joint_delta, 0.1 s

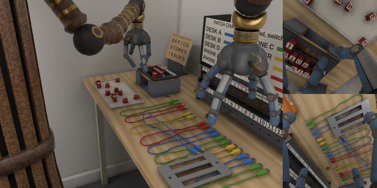R joints 100 91 -122 133 68 -66 -53, 358 -498 217, 0 0 -100, 0 100 0, 195, tips 0 -110 179, 109 0 179, 0 109 179, -109 0 179. L joints -71 38 88 107 -39 -104 -55, 588 152 132, 1 0 -100, -89 46 -1, 21, tips 0 21 179, 143 0 160, 0 -20 179, -146 0 158. Torso joints 517. Camera -273 -792 550, 62 66 -42, 73 -69 0

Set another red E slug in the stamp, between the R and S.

R499499499497500501499500t500500500m500500500 L442460587563543485397499t500500500i504500496m500500500r500500500
